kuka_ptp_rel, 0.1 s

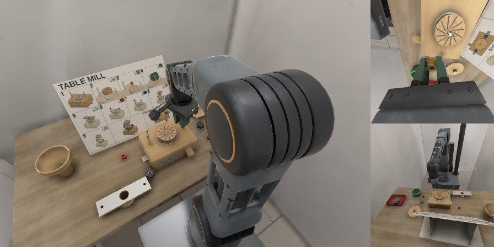R joints 13 -4 125 0 58 -121, 375 -75 184, 0 -1 -100, 95 31 0, 19. Torso joints 488. Base. Camera 7 127 662, 56 -33 -76, -51 -86 0

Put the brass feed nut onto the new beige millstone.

PTP_REL {A1 -1.71, A2 0.42, A3 -1.41, A4 -0.06, A5 1.02, A6 -8.18}
GRIP(0.4)
